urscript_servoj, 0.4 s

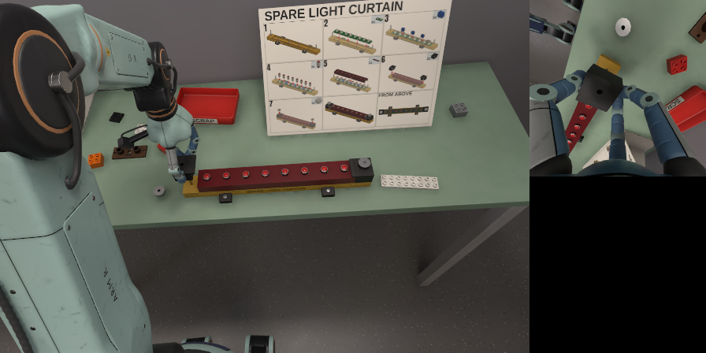R joints -2 15 111 0 46 2, 425 17 98, -1 0 -100, 100 0 -1, 29, tips 0 -56 147, 5 3 147, -5 3 147. Torso joints 253. Base. Camera -29 -196 722, 53 5 -85, -3 -100 -7
servoj([-0.0376, 0.2571, 1.9315, -0.0054, 0.8076, 0.0435])
rq_move(202)
set_thumb([0.000, -0.056, 0.147])
set_index([0.005, 0.003, 0.147])
set_middle([-0.005, 0.003, 0.147])
set_torso([0.253])
set_base([0.000, 0.000, 0.0000])

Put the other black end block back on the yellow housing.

servoj([-0.0373, 0.3014, 1.9514, -0.0057, 0.7446, 0.0435])
set_thumb([0.000, -0.039, 0.145])
set_index([-0.013, -0.008, 0.134])
set_middle([0.013, -0.008, 0.133])
